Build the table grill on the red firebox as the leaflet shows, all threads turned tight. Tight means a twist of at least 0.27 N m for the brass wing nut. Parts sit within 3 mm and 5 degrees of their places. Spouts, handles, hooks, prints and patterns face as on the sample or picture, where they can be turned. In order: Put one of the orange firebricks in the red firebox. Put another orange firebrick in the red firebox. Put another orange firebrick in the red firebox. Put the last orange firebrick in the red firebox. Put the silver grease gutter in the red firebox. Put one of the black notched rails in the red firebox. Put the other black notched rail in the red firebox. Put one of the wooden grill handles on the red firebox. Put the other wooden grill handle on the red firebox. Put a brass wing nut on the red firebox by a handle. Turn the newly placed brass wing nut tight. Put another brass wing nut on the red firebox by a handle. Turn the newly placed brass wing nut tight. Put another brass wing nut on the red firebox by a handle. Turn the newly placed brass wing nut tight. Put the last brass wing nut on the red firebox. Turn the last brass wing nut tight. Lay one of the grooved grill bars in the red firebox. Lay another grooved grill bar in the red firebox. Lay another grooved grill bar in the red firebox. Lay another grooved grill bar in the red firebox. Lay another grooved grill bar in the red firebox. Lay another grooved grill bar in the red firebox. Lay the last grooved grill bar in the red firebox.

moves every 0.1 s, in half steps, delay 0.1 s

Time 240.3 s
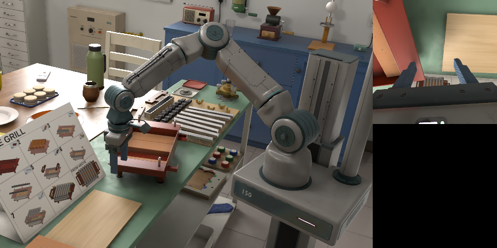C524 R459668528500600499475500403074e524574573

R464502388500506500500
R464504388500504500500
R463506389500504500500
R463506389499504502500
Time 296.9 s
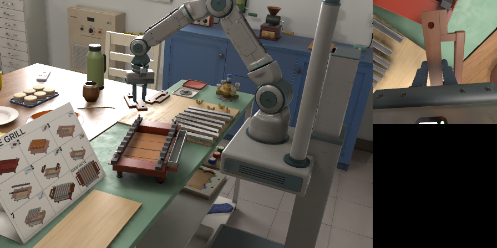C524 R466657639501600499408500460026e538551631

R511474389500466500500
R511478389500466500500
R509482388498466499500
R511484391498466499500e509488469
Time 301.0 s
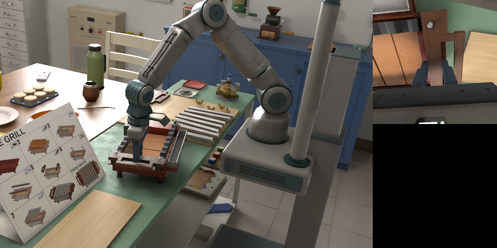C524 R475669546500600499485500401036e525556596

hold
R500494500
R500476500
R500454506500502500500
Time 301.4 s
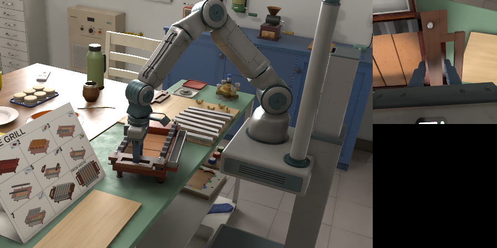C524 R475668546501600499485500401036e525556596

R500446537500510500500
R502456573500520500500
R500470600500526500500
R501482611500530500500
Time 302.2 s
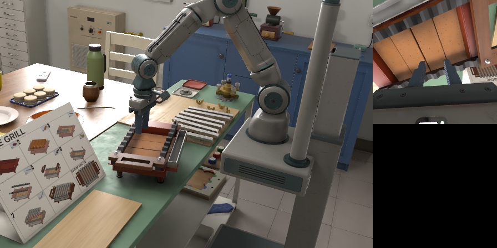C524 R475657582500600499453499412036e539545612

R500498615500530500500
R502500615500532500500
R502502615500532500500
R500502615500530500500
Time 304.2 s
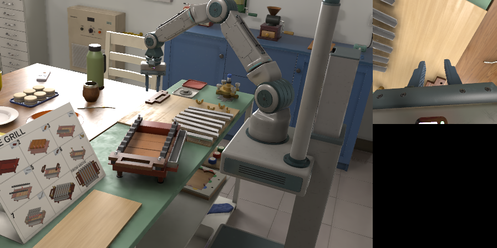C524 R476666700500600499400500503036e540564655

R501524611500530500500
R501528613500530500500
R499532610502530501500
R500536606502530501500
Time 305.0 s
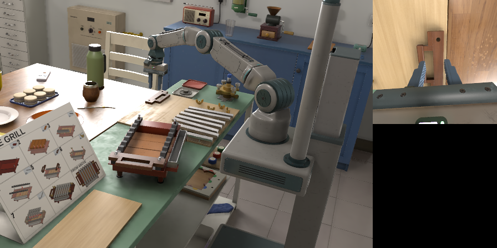C524 R476680738501600499408501538036e533603674

R499528516
R500510506502502501500
hold
hold
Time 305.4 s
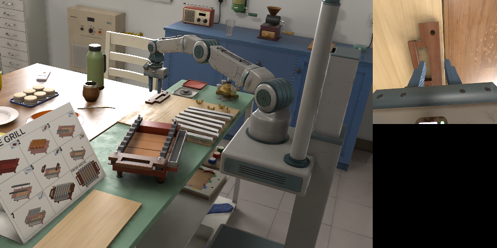C524 R476684740500600500409500541036e533608675

hold
hold
R500510500500500500503
R500520500
R500530500
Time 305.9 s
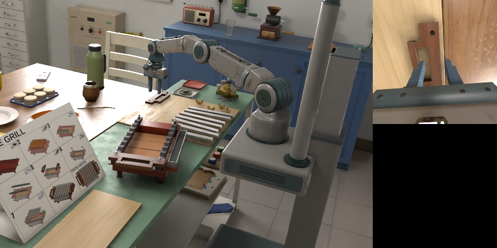C524 R476687740500600500409500541039e532609675

R500532500499500502500
R500530500
R502524501
R500514500
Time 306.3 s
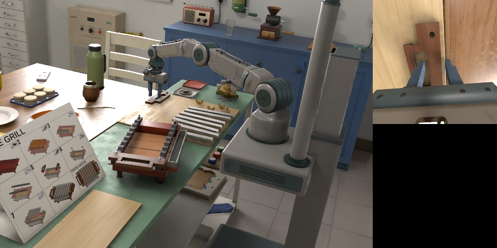C524 R476692740499600499409500541039e532612676

hold
hold
R500500500500500500461
hold
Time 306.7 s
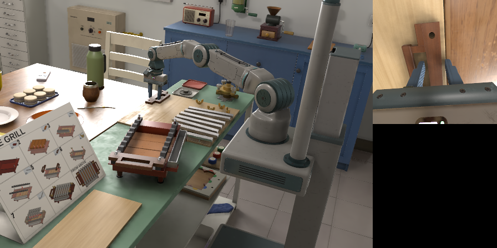C524 R476693740499600499409500541037e532612676

hold
hold
R500496500
R501476498500498500500
R502450494500494500500
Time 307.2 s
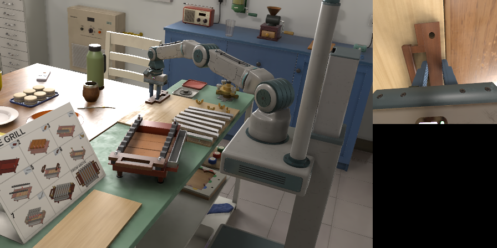C524 R476691740500600499408500540026e532611676

R504426478500486500500
R506416458500476500500
R506420435500468500500
R508430421500464500500e525382464
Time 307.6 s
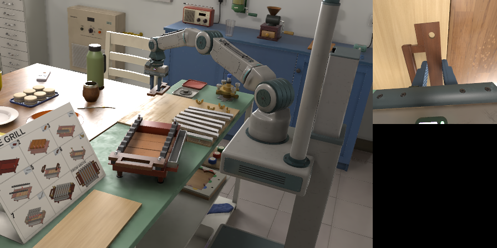C524 R477676732499600500404499526026e535591671

R510446415498462499500e530398463
R510454413499460498500e531412463
R511462412501460498500e526420460
R509466411500460500500
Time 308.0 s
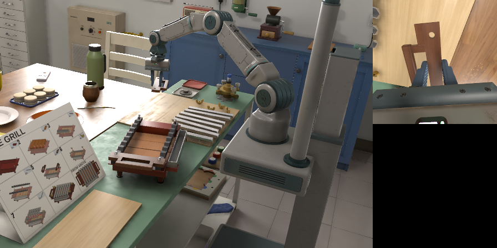C524 R479666715500600500400500499026e541572663

R512470410498460499500
R511474412498462499500
R511478412500462500500
R511480412500462500500
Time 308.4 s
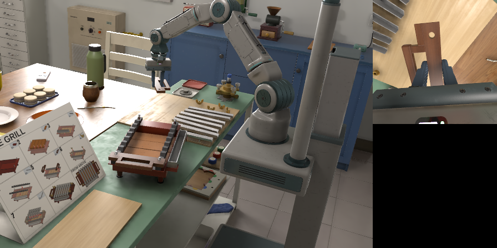C524 R481661697499600499404499472026e546559655

R511482412498460499500
R509482411498460499500
R509484411501460498500
R510486409500462500500
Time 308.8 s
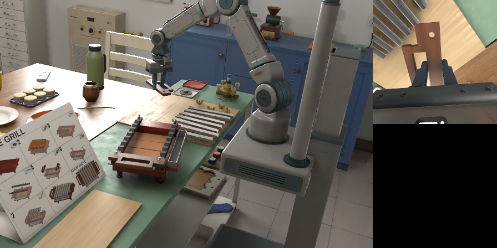C524 R483657679500600499416499446026e550551647

R512490410500462500500
R511490412498462499500
R509492411498460499500
R509494411500460500500
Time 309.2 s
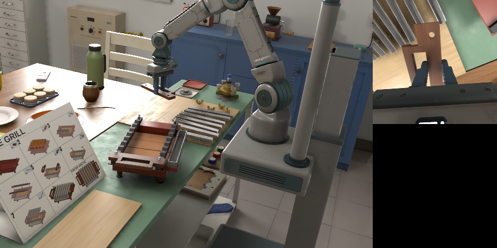C524 R485655661500600499433499426026e553545639

R511496412500460500500e514482473
R511496412500462500500e514484475
R511500412500462500500
R509504411500462500500
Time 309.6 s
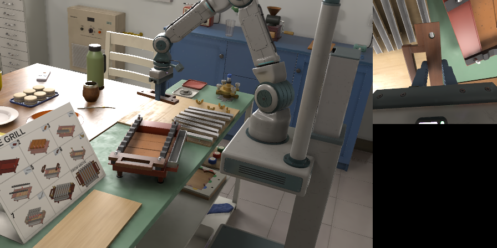C524 R487655643500600499456499410026e556542633

R509508411500460500500
R510514415498462499500
R509522432498470499500
R505528456500480500500
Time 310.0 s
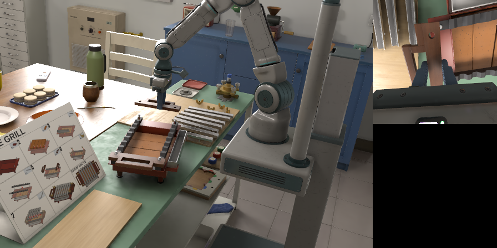C524 R489658626500600499480499402026e555540629

R502520478500490500500
R500508494500496500500
hold
hold
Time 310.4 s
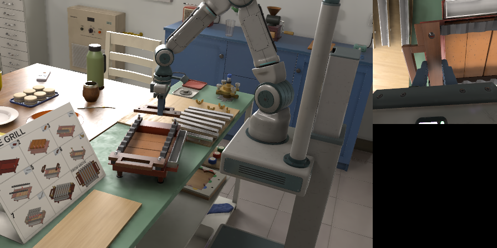C524 R489660623500600499485499401026e553541629

R500500500
hold
hold
R500500500
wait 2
R500506500
R502514501
R502522501
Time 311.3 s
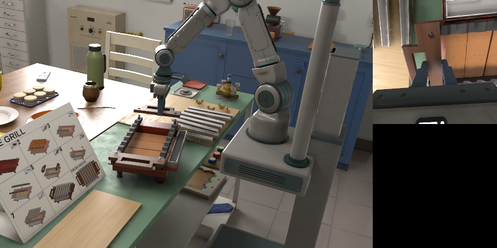C524 R489661623500600499485499401026e552542629

R500524500
R500524500
R500522500
R500514500
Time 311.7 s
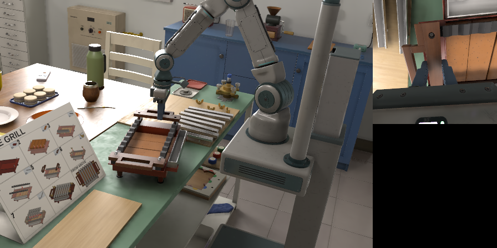C524 R489667623500600499485499401026e549544630

hold
hold
hold
R500506500
R500514500
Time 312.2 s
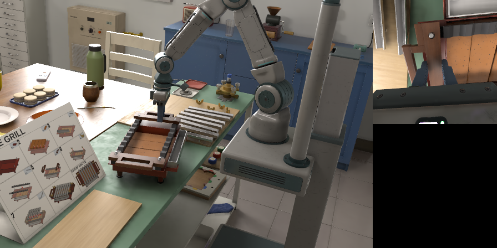C524 R489668623500600499485499401026e549544630

hold
R500504500
R500502500
hold
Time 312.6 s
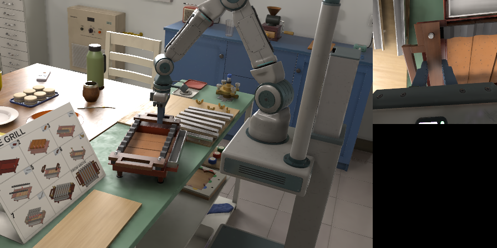C524 R489669623501600499485499401026e548545631

hold
R500502500500500500510
hold
R500502500
hold
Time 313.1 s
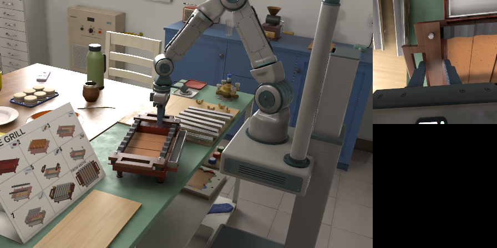C524 R490670623501600499485499401036e547545631

R500488500
R500464500
R508448515500502500500
R528446541500506500500
R543456567500508500500
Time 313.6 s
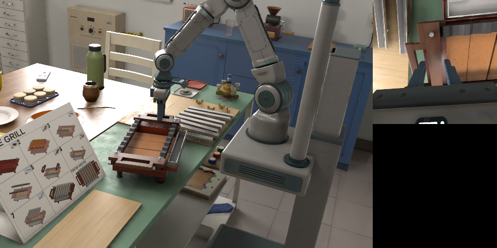C524 R491661626500600499483499401036e555541629

R555472585500508500500e559480513
R559486592500508500500
R560494596500510500500
R560498594500510500500
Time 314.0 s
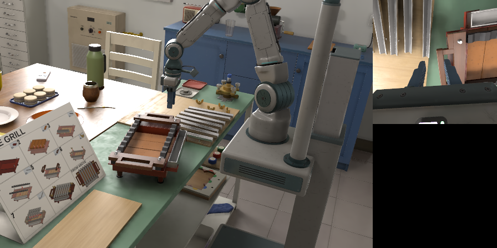C524 R501657642500600499478499402036e565537631

R560502594500510500500
R560506594501510498500
R558506594501510498500
R558510594500510500500
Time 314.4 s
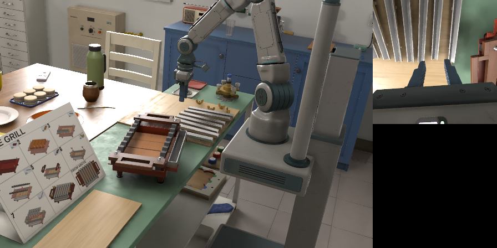C524 R513658661500600499471499404036e571537636

R560512594500510500500
R560514594502510501500e526514541
R559518592502510501500
R559522592500510500500
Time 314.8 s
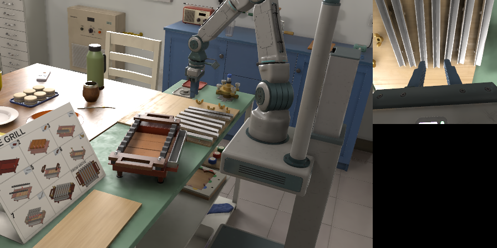C524 R525660680499600499465499406036e577540644

R557524591501510498500
R557530591501510498500
R555536589502510501500
R553546584502510501500
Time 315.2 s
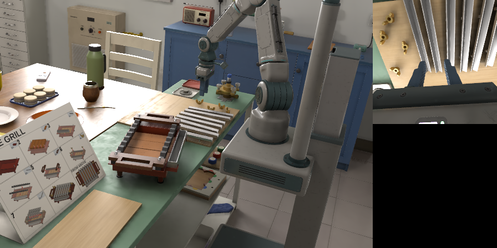C524 R537666698500600499458499409036e580546654

R547554576500508500500
R538558557500506500500
R523556536500504500500
R512542516
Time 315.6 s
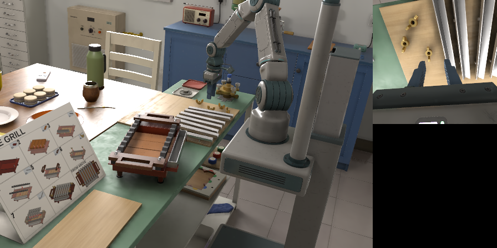C524 R546677712499600499453498411036e582554665

hold
R499504502
hold
hold
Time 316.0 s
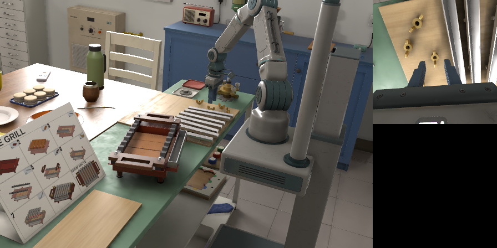C524 R546681713499600499453499412036e581555667

hold
R500512500502500501495
R500528500
R500540500
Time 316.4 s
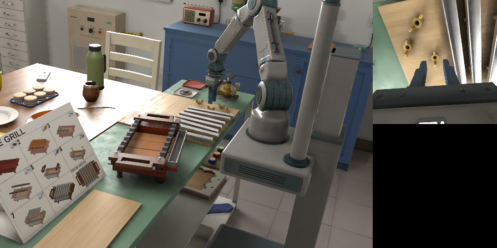C524 R547683713499600500453499412031e581557668

R498542499e493526523
R498538499e494524521
R500532500e495520517
R500518500
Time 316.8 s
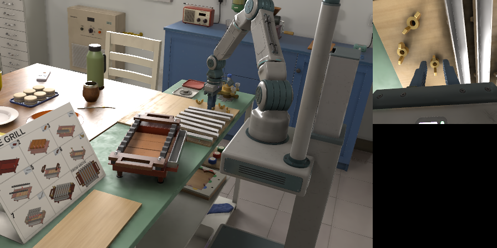C524 R546691713499600499453499412031e579561672

hold
hold
R502500499500502500469
hold
hold
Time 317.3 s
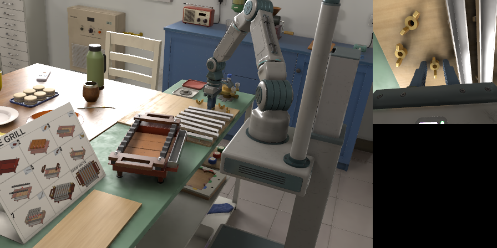C524 R546692713499600500452499412018e579562673

hold
R500496500
R498474499500498500500
R496450493500496500500
R484430470500490500500
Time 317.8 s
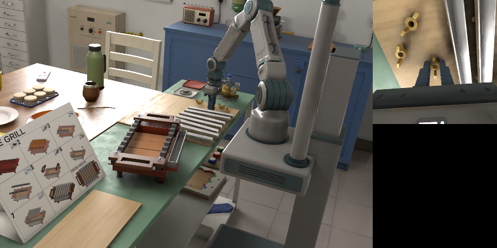C524 R546687713499600500453499412018e580559670

R470424445498482499500
R457430425501478498500
R453442411500474500500
R449454404500474500500
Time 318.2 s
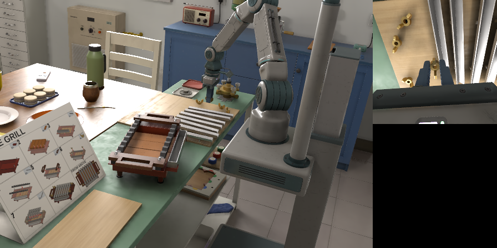C524 R540675702500600500464500407018e579548657

R447460403498472499500
R445466401498472499500
R444470398498472499500
R446474399500472500500e488478455
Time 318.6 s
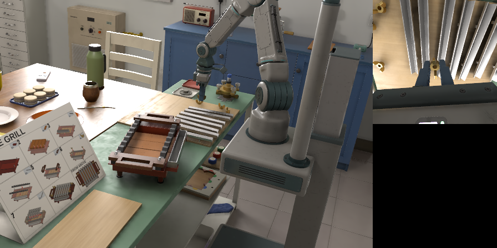C524 R528666679500600499485499401018e576541646

R444476398500472500500
R444478398499474502500
R445480397498474501500
R444482398498472499500
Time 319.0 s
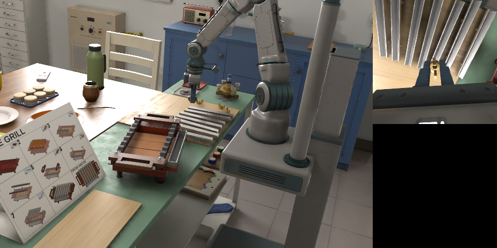C524 R518662661500600500502500400018e573538637

R444484398498470499500
R444484398500472500500
R445486397499472502500
R443488396499472502500
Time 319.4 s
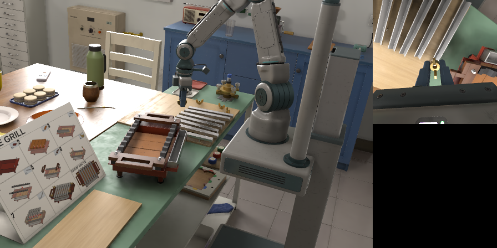C524 R507659641500600500522500402018e567537631

R444488398498472499500
R444490398500472500500e460512493
R444490398500472500500
R443492396499472502500
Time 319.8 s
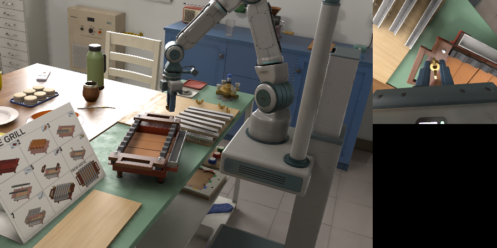C524 R496657620500600500541500409018e559539629

R443492396498472499500
R445494397500472500500
R445496397500472500500
R445498397499472502500
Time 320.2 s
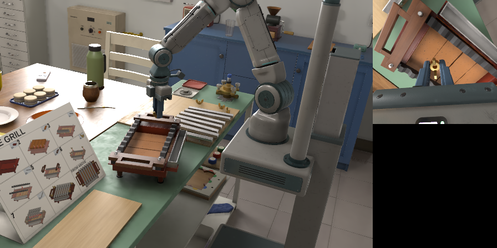C524 R484655599501600500558499418018e547543625

R443498396498472501500
R442498398498472501500
R445500397500472500500
R445504397500470500500e430548463
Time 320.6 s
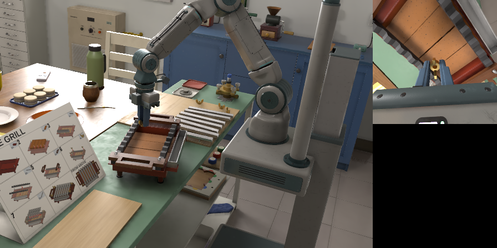C524 R471655575501600499575499433018e533551619

R445506397500472500500e431552459
R445510401499474502500e434556454
R450514406499474502500
R461522426499478502500
